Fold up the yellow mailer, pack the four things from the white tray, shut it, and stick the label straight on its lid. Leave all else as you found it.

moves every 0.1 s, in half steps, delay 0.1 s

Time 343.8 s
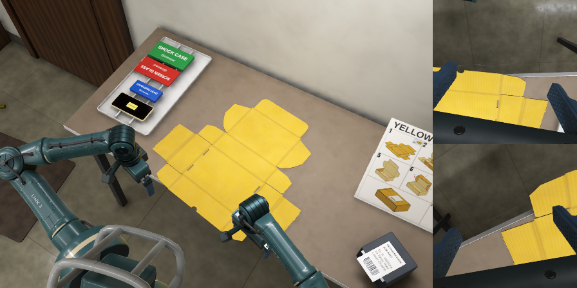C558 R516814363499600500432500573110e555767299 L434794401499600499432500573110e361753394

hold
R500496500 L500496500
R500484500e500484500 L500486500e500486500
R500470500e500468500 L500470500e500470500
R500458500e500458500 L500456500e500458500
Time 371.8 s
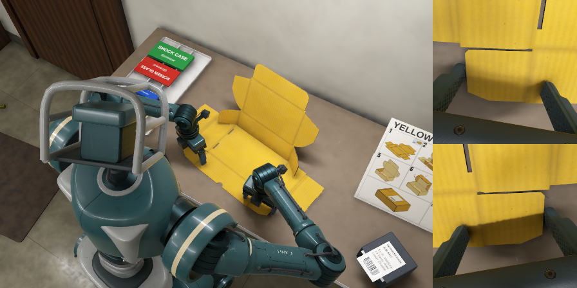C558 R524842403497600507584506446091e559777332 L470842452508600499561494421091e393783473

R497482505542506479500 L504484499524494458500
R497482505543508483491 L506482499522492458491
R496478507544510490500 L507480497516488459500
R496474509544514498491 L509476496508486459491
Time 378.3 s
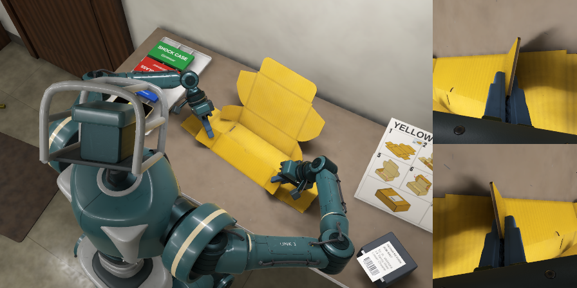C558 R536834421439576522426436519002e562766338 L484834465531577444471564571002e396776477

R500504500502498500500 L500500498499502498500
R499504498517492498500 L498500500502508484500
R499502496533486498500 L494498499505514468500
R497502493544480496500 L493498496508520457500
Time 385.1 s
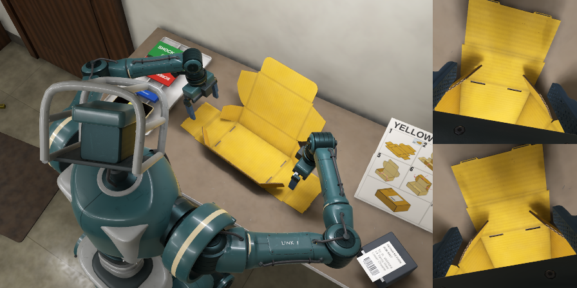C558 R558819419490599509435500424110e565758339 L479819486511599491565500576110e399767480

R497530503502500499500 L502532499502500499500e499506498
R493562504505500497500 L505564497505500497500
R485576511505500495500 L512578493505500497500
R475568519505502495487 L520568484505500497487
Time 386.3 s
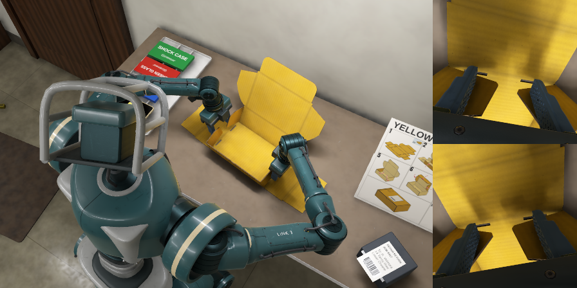C558 R542835432494599514434507425065e560768352 L495835473514599496566494575065e412776476

R474500525e491500529 L526502477
R474502525500500500509e491498529 L528502478500500500509
R474502523500500502500 L525504479498500500500
R477504519500500502520 L523504479496500501521
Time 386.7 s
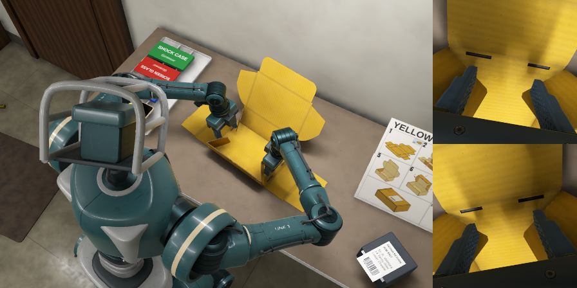C558 R537836437494599514434507425071e558768356 L500836468514599496566493575070e416777475

R479506518498500501500 L519506482
R482508516497500503517 L518506484498500501518
R485508513 L516508485498500501500
R487508511500500502514 L513508489498500501514
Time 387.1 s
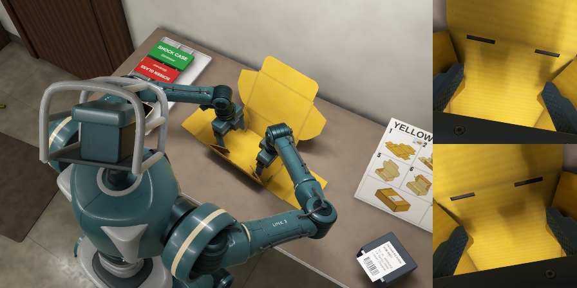C558 R533837440492599512434504425100e555769362 L504837465513599494566496575100e422778473

R490506508498500501500 L508506492498500501500
R493504504498500501492 L505504495498500501492
R500500502
R505496497502500500490 L497496503500500498490
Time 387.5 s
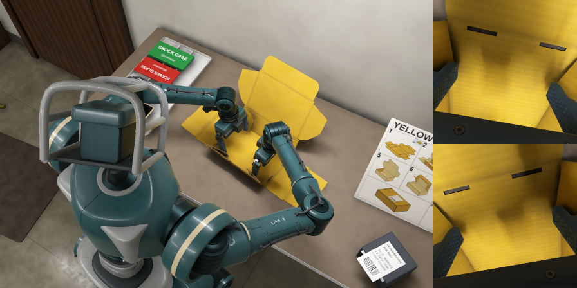C558 R531838442491599511434503425104e554770364 L505838463512599493566498575103e424778472

R511492490502500499490 L490490508502500499490
R516488485503500497490 L484488515502500499490
R523488479503500497484 L477490521503500497490
R533490473503500497474 L469490528505500497475e463488516
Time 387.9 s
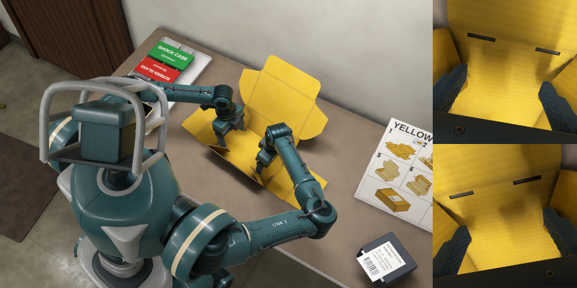C558 R534836439493599513434505425084e556769361 L503836465513599494566496575083e421778473

R543490465503500497500 L458490537505500497500e455484518
R551488459503496497500 L450488546503502497500
R556486454503486497500 L447486551504514499500
R560484453501472494486 L446484553508528502486
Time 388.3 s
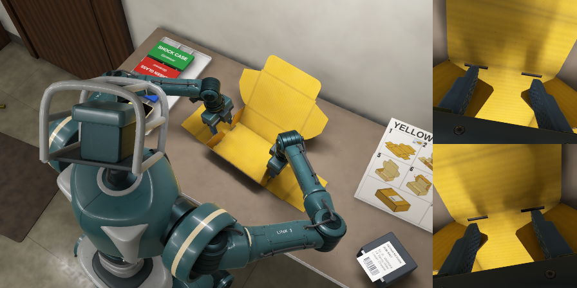C558 R545833430495599515438509422062e561766349 L492834475515599497569492572062e409774477

R561484459498452489500 L452482555512548503500
R560484465497436485483 L459484554514564503483
R556486470498426483500e511470478 L463484551516574504500
R554486472498420481486e509474478 L466484549518580504486
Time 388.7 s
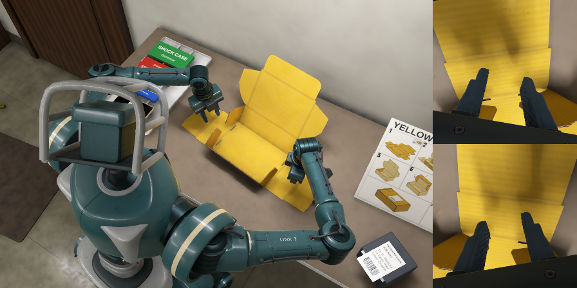C558 R556830423497599513470512405036e563763343 L484830485513599500590488543036e403770479

R553484474496418481500e507478479 L466484549518582504500
R553484474496418481487 L467484552518582504487
R555484476498418481500 L468486550518582504500
R555486476498418481490 L468486550518582504490
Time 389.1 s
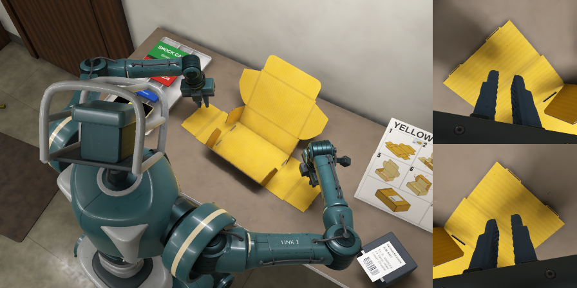C558 R567827418503599512530510405015e565758338 L477827496512599505598489483015e397765481

R553484475498420481500 L470486548518580504500
R548486478498426483494 L473484547518574504494e475478502
R539490482497442485500 L477488536514560503500e479478503
R526492488498458489500 L484492525510542502500e484488500
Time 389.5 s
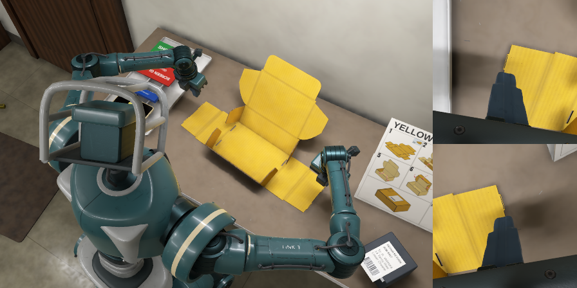C558 R578824413508599514576503435000e565755332 L471824506513599510574497433000e392761482

R514496493499476496500 L491496512506522501500e492496500
L497498503502508500500
R500500500500500500500
hold
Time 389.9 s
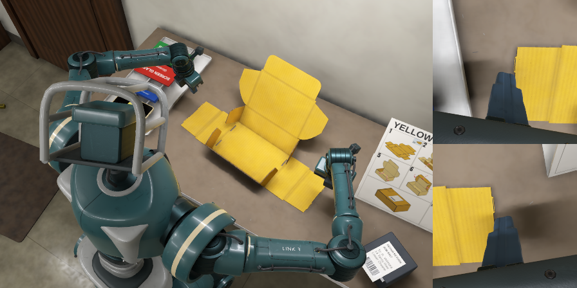C558 R581823411509599515585500448000e565754331 L469823508513598511564500423000e390759482

R500500500
R500504500 L500504500
R501522502493500504500 L500520498494500507500
R501540504486500509500 L500540498489498514500
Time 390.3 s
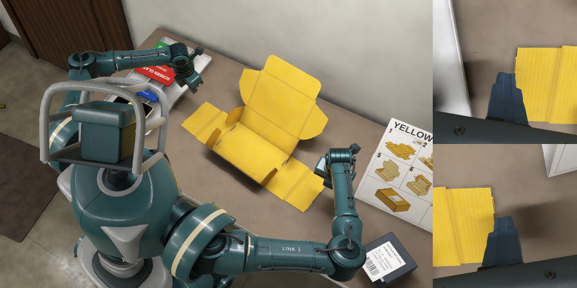C558 R581824411509599514585500447000e565754331 L469824508513599511564500423000e390759482

R501558506481500512500 L502558499484498517500
R501566506479500511500 L502566499483498519500
R501562504481500510500e489520557 L500562498486500515500
R501550504486500507500 L500550498491500512500
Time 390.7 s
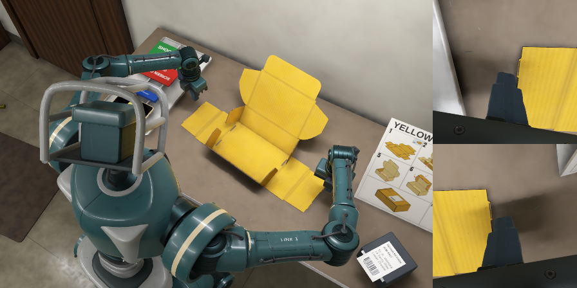C558 R581836413500600500585500447000e564759341 L469836508500600500565500424000e399764481

R501536502 L500536498
R500526500498500501500 L502524500
R502516500 L500516502500500500500
R500510500 L500512500
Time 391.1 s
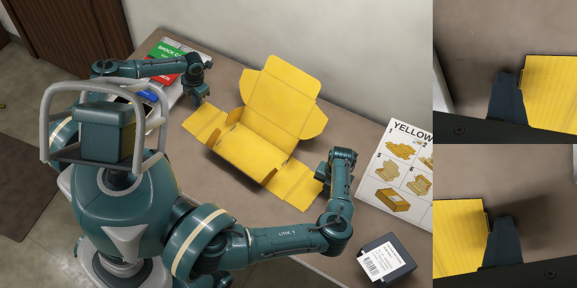C558 R581843413497600495585500447000e562762348 L469843508496600497565500424000e405768480

L500508500
R500508500
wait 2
R500506502 L500504498
R497502503 L503502497
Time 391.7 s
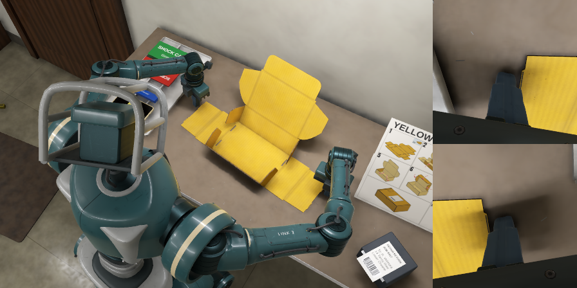C558 R581843413498600496585500447000e562763348 L469843508497600497565500424000e405768480

R494502507 L508502494
R489502510 L511500490
R487502511 L513502489
R489502510502500500500 L511500490500500498500
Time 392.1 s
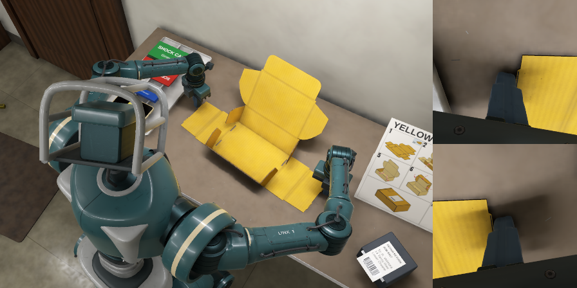C558 R580843415498600495585499447000e562763349 L471843507496600497565500424000e406768480

R492500506512500494500 L508498494509500490500
R492496506524498487500 L509494496515500479500
R492490506533498481500 L509490496521500470500
R494486507539500481500 L509486496527500465500
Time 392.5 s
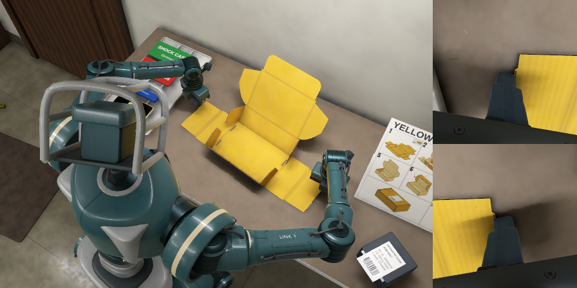C558 R579843415505600505585499447000e563762344 L471843506505600505566501424000e401768480

R492486508543500481500 L508488494528500461500
R492488508545502484500 L510486494524498458500
R489486510544506490500 L510486494516494459500
R488486509542508497500 L510486492510492459500
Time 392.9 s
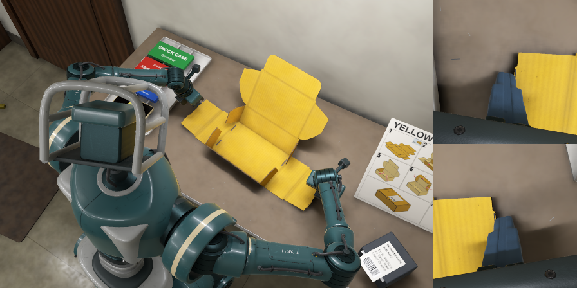C558 R579841415519592533583503445000e564762329 L472840506530592524567497426000e386768479

R487486511541512510500 L511486490499488459500
R485486511539514519500 L513486489487486458500
R485484511535512527500 L515482489478486462500
R483480512530510532500 L515480487473488465500
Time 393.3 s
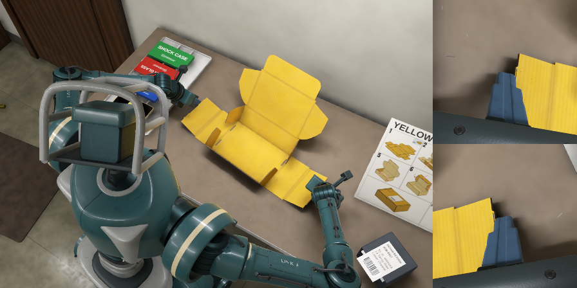C558 R578838416517582555576524440000e562763318 L473838505552582525570476433000e376768475

R480470516524506528500 L519472482476494472500
R475462519519504523500 L522464476481498477500
R468454523513500515500 L529452472487500485500
R463450524508498510500 L530450470492500492500
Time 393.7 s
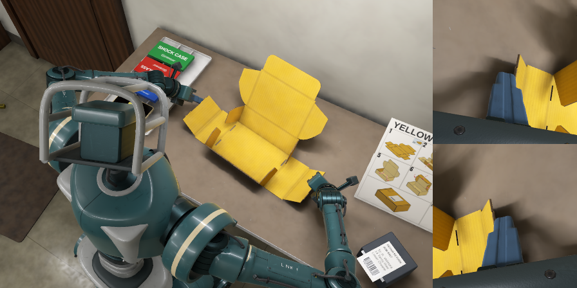C558 R574831419507574567566547442000e562761314 L476831502565574516567453443000e371767474

R461444528e505484505 L533444467e508486508
R458444531e506486510 L538444462
R450446538e507492522 L545446457
R444452544 L552452453
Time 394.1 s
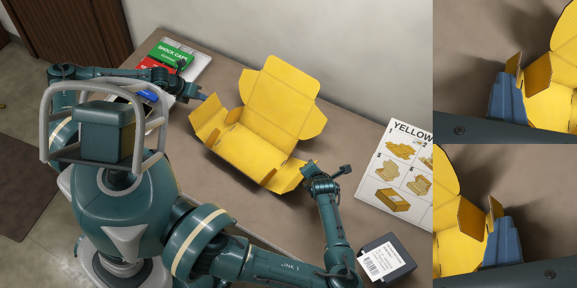C558 R566820425504573568566550443000e562759315 L483820495567573515566451444000e373765476

R439460549500500500500 L558460446
R436472553 L562472445
R436486555499500498500 L565486443501500502500
R438496555497500495500 L564496445503500505500
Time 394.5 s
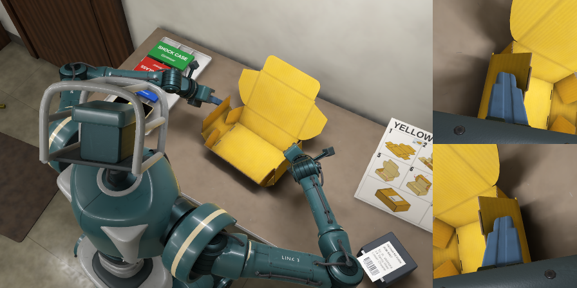C558 R552812436505573568566549443000e564761326 L497812482566573515567451443000e385768478

R446504547495500495500 L554504455503500505500
R459506536 L541508466503500503500
R477506519 L523506481
R492502506500500500500
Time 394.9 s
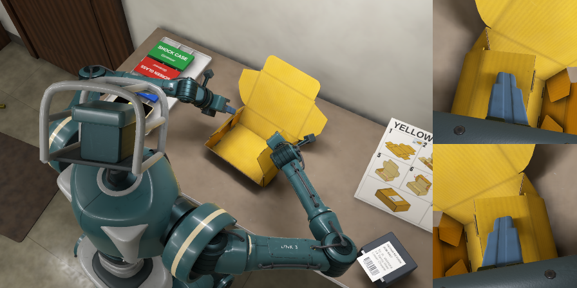C558 R543813444507575566567546442000e563764336 L505813475565574517568454442000e395771479

hold
hold
R518498486 L482498514
R536496469501500502500 L464496531499500498500
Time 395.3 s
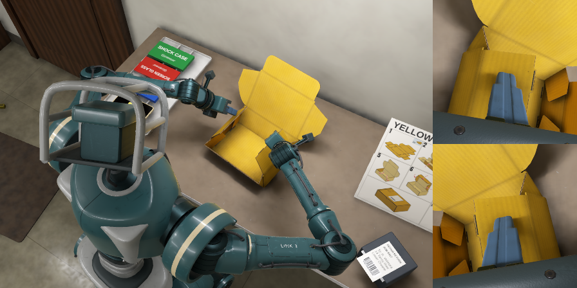C558 R544813443507575566567546442000e563764336 L505813476565574517568454442000e395771479

R554498455503500505500 L446498547497500497500
R562504445505500505500 L438504555495502497500
R569516440 L430514562497500495500
R572528439501500502500 L430524562
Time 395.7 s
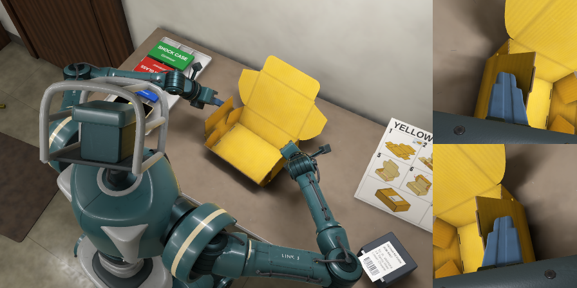C558 R557814432505573568566549443000e563760321 L492814487567573514566451444000e380767478

R567534444 L431526560500500500500
R559536450 L434518554501500502500
R541528464 L440492545505498505500
R528518478500500500510 L451468536504496511510
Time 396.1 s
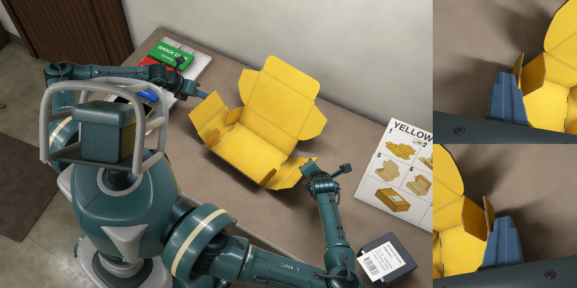C558 R569821422504573568565550443000e562758313 L478817498566574516567452444000e369762475

R515510489500500500507 L469452519497486514508
R508508494500500500515 L485454501488472516518
R505504495 L505470481477454519500
R508504494500500500520 L519486470467442519523
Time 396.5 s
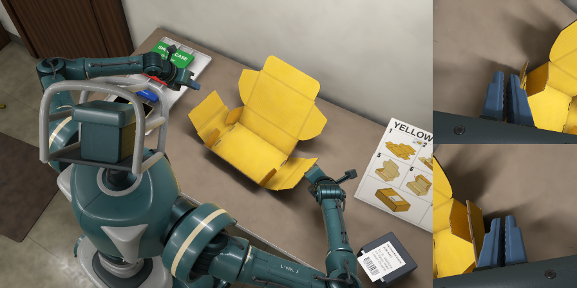C558 R571822420504573569565550443009e562758312 L473809500556581521579457456011e368758475

R508506494 L527492463461436519500e578506527
R508506494500500500512 L528496459459434519516e583504524
R508506494 L529496455459434519500e588506519
R508506494500500500509 L529496455461434519515e583506513
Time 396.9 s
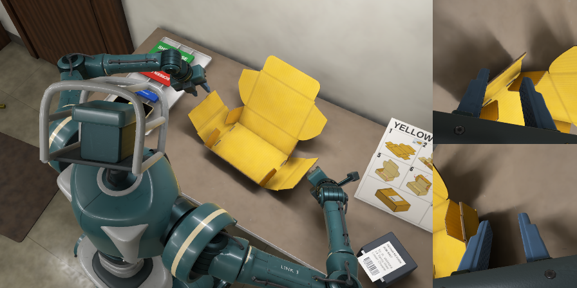C558 R573823419504573569566550443035e562758311 L479807492534592517593464509041e383760480

R505506495 L526496459465440518500
R505504495 L523500464470448515517
L520504474478460513500
L519508482489472512518
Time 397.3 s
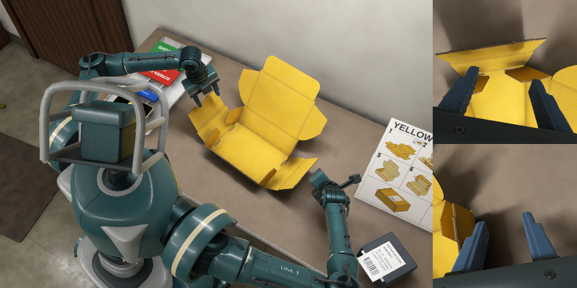C558 R574824418504573569565550443042e561758310 L485807484516599504581485556066e401761482

R500500500 L516510485493478511500
L513512487496482509518
L513512489498484510500
L513512489498484510518
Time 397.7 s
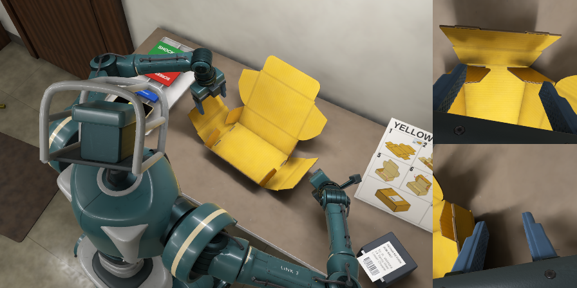C558 R574824418504573569565550443042e561758310 L488809481508600502573493568093e409762481

L513510489498484510500
L512510491496486507509
L510508492497490505500
L505506495499492504500
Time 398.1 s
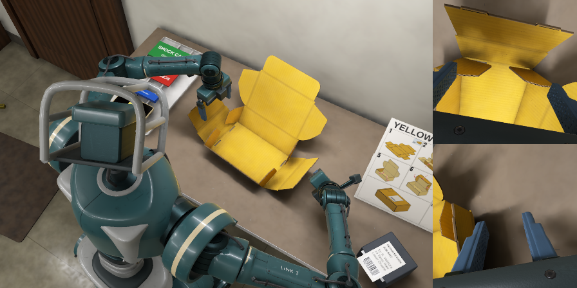C558 R574824418504573569565550443042e561758310 L490811479502600501567498574110e413763481

L503504497
hold
L500500500
hold
L502502499500500502492
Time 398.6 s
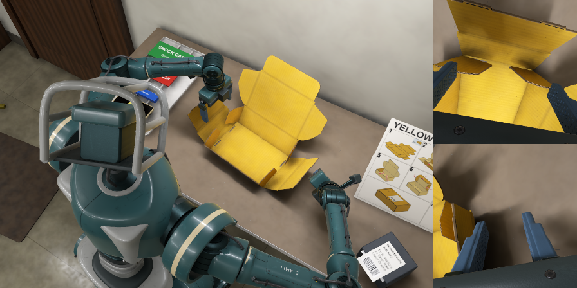C558 R574824418504573569565550443042e561758310 L491811478501600501565499576110e415763480

L510512494
L517524488500502500486
L520534484
L520540484
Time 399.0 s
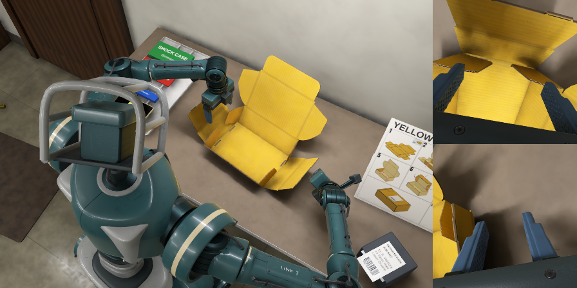C558 R574824418504573569565550443042e561758310 L494816476500600501566499575092e418765479

L515538489
L508530494
L502520499
L500516500500500498493
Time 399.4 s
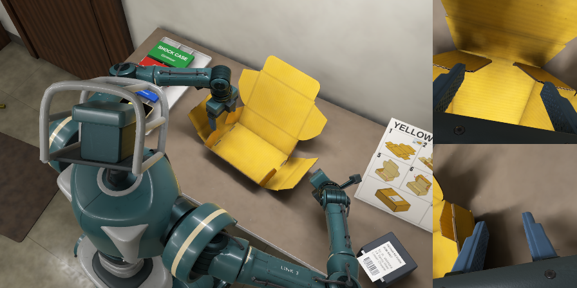C558 R574824418504573569565550443042e561758310 L496822475500600501566499576092e420768478

L500510498
L500512498500500500481
L500512498
L499512496500500500481
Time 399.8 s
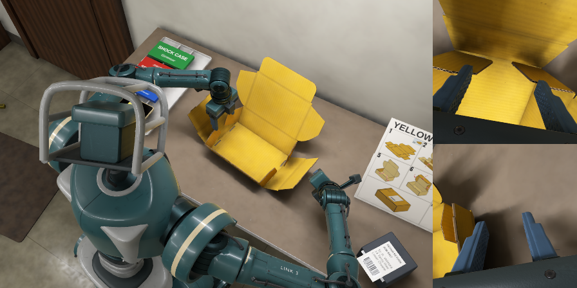C558 R574824417504573569565550443042e561758310 L496823474502600502565497576071e420769477

L499514496
L499514496500502500481
L501514496
L501514494498500501483
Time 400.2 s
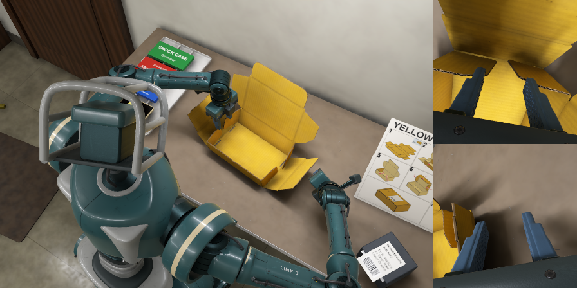C558 R574824417504573569565550443042e561758310 L496825474502600502566497575043e419769477

L501516494
L501516496498500501492
L499516496
L499514498498500501500
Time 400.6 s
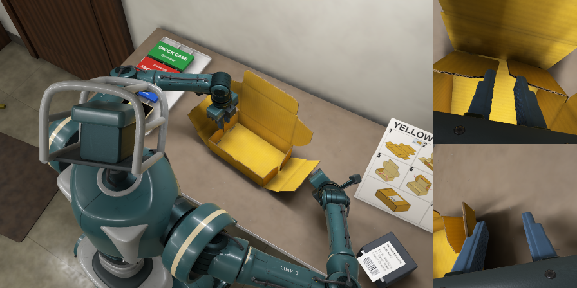C558 R574824417504573569565550443042e561758310 L496826473501600501566498576024e420770477

L499514498
hold
hold
R489498510500500500506 L499514498502502500500
R477494521500502500518 L500514500502502499497
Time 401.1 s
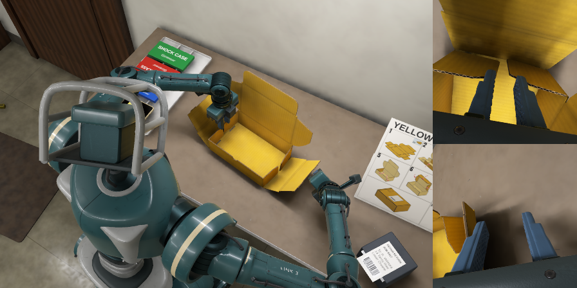C558 R574824417504573569565550443043e561758311 L496827473501600501565498576023e420771477

R462488532 L500514500505500497500
R454486537500500500514 L500512502505500495500
R447488543 L500512502505500497500
R440496547496500499500e508512545 L500512502503500497500
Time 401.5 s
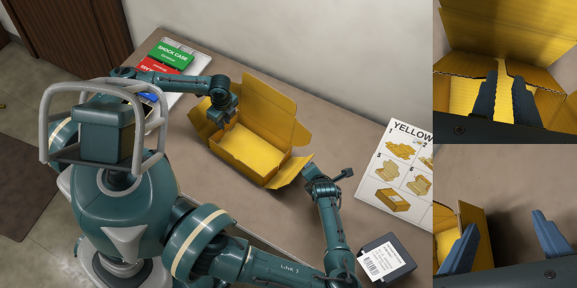C558 R566821424505572569565551443070e562760315 L497827473505600505566493575019e419771477

R445492551497500497500
R448494547497500495500 L498512501500500500500
R448502547495500495500
R448512545495500495500
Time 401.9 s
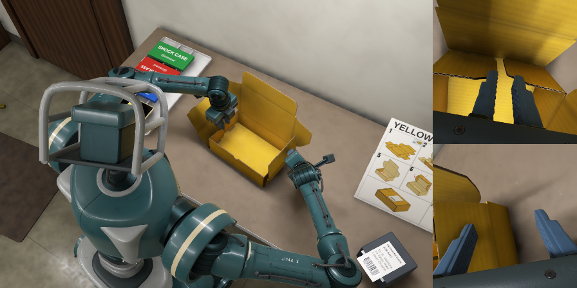C558 R555820433506573568566548442070e563763323 L497827473506600507566491575019e418771477

R453520542495500495500
R456526539495498495500
R466526531495498497500
R477522519495500497500
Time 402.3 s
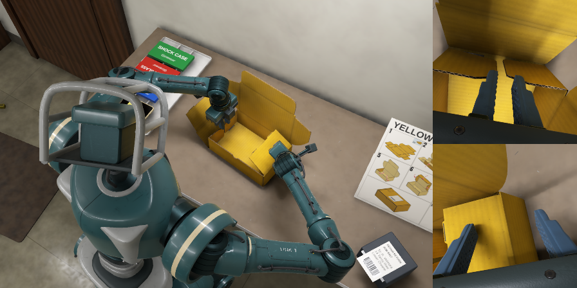C558 R546823441509575565568543440070e562768335 L497827473506600507566491575019e418771477

R489516510
hold
R500504502500498500500
hold
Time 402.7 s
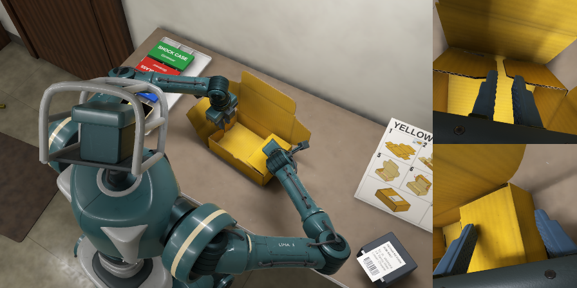C558 R543826444511576564568541439070e561770339 L497827473506600507566491575019e418771477

R500502500
R500504500498500500489
R497510503493500494500
R495518505489500487482
